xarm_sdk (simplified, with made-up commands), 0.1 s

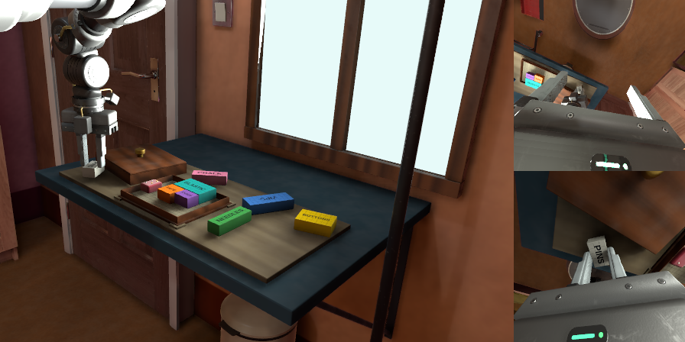R 538 -30 53, 0 0 -100, 32 -95 0, 29. L 316 34 338, 0 0 -100, 0 100 0, 110. Camera -203 -779 407, 86 38 -34, 42 -90 5
right.set_servo_cartesian([537.6, -30.2, 52.6, -179.9, 0.0, 18.9])
right.set_gripper_position(224)
left.set_servo_cartesian([315.7, 34.0, 337.8, -180.0, 0.0, -180.0])
left.set_gripper_position(850)

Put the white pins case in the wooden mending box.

right.set_servo_cartesian([537.2, -31.0, 75.4, -179.9, 0.0, 18.9])
right.set_gripper_position(202)
left.set_servo_cartesian([315.5, 34.0, 337.8, -180.0, 0.0, -179.9])
